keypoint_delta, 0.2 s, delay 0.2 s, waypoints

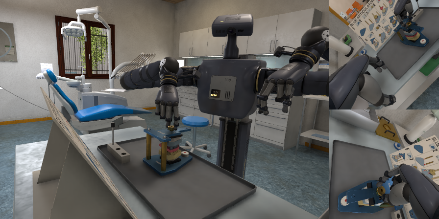R 29 187 655, 0 100 -1, -3 -1 -100, 0, tips 3 36 124, 29 57 125, 7 45 69, -10 41 63, -22 41 56. L 320 103 567, 0 100 0, 93 0 36, 68, tips 15 -5 125, 24 -88 125, 6 -88 126, -10 -40 66, -22 -39 59. Camera 330, 1 20 98, 100 -3 0

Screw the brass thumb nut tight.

R500500498500500504500500504t516511496i492487494m500500499r500500499l500500500 L500500499503500504496500499t500500500i500500500m500499500r500500500l500500499
